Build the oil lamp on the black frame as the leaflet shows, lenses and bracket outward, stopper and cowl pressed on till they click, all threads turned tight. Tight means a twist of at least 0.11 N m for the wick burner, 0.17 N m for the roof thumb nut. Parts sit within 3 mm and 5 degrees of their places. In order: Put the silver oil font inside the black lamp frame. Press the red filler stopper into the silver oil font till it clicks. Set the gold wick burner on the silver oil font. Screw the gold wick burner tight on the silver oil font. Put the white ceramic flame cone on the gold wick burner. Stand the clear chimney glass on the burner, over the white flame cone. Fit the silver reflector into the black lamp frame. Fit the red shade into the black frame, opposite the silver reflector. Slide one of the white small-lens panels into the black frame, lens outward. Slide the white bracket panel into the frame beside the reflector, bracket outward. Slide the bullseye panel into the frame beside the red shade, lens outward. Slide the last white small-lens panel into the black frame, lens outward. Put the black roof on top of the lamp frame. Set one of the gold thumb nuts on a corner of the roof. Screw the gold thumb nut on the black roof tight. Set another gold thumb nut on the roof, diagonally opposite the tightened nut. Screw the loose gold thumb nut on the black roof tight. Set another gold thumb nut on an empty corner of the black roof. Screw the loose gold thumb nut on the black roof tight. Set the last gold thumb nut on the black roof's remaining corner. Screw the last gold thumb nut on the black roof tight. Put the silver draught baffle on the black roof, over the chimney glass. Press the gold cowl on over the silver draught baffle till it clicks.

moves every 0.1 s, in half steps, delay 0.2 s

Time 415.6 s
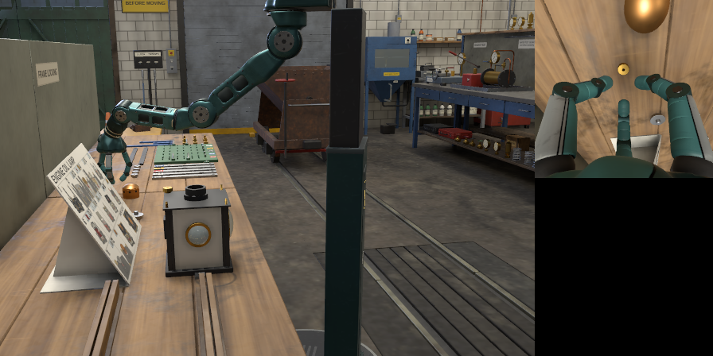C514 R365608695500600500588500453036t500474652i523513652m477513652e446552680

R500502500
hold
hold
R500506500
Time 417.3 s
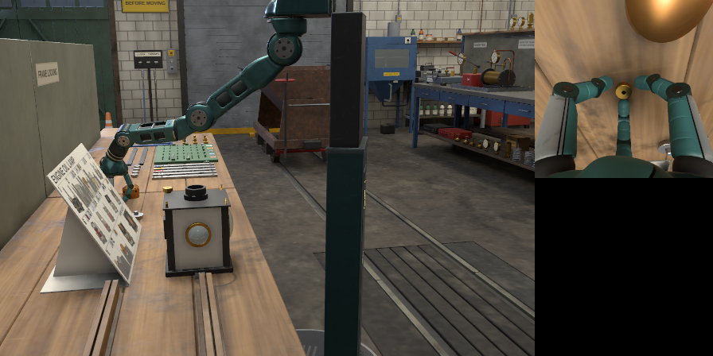C514 R365626695500600501588500453032t500476652i521512652m479512652e444552680

Rt500504500i496498500m504498500
Rt500504500i496498500m504498500
Rt500504500i496498500m504498500
Rt500502499i496498498m504498498
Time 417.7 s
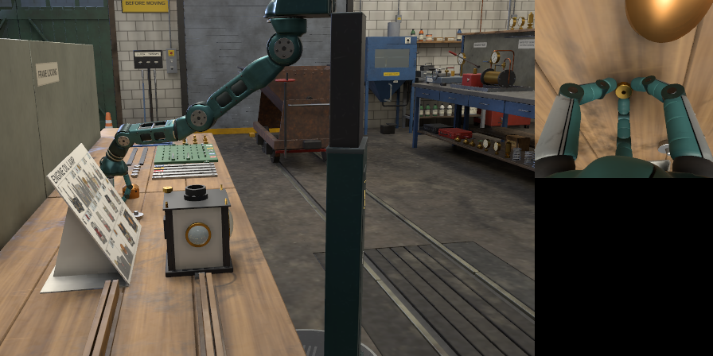C514 R365626695500600501588500453022t500481652i517510653m483510653e444552680

Rt500508496i488493494m512493494
Rt500514493i481489489m519489489
Rt500515492i480489488m520489488
hold
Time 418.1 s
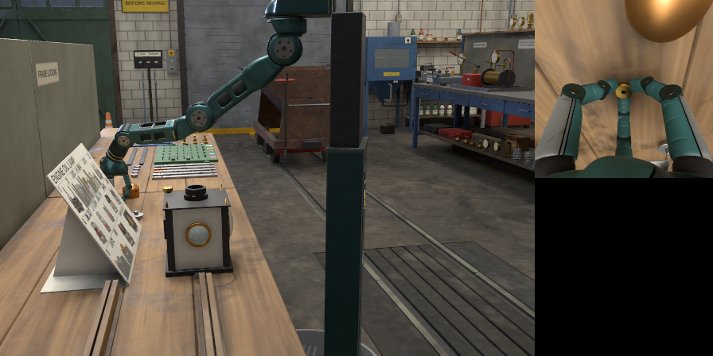C514 R365626695500600501588500453019t500482652i515509652m484509652e444552680

hold
R500496500t500514493
R500486500e500486500
R500472500e500468500
